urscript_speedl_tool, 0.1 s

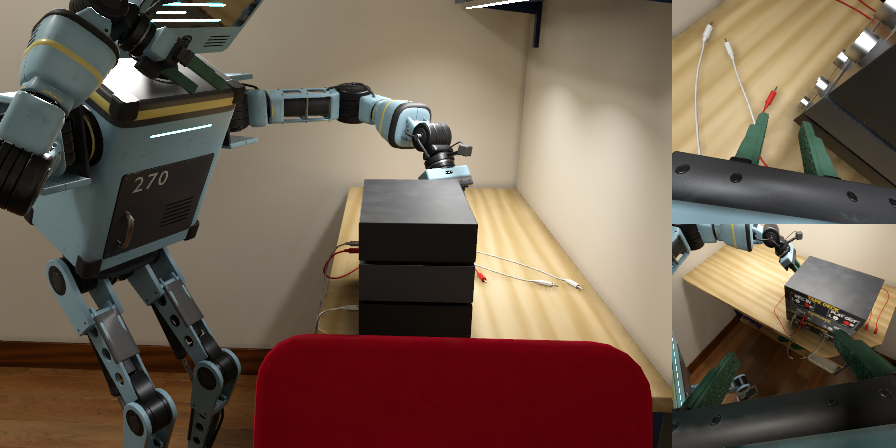R -236 103 1101, 66 63 40, 60 -12 -79, 110. L 270 427 1303, 23 80 -55, -92 0 -39, 36. Base. Camera 551, 0 32 95, 100 1 0

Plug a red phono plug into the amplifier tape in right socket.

speedl(in_tool([0.000, 0.000, 0.000, 0.00, 0.00, 0.00]), a=5) # right
rq_move(0) # right
speedl(in_tool([0.006, -0.080, 0.178, -0.36, 0.08, 0.38]), a=5) # left
rq_move(171) # left
set_base([0.000, 0.000, 0.00])
